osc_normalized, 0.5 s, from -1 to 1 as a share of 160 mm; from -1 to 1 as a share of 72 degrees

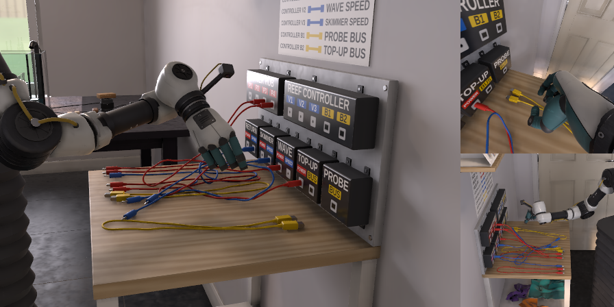R 389 -560 107, 39 -29 -87, -50 -86 7, 14, tips 17 27 106, 17 67 108, 6 44 74, -10 40 66, -21 39 60. Base. Camera -252 -1156 373, 69 68 -26, 70 -71 1

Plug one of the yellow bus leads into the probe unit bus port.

[0.092, -0.272, -0.361, 0.042, -0.023, 0.035, 0.71, 0.000, 0.000, 0.000, 0.000, 0.000, 0.000, 0.000, 0.000, 0.000, 0.000, 0.000, 0.000, 0.000, 0.000, 0.000, 0.000, 0.000, 0.000]
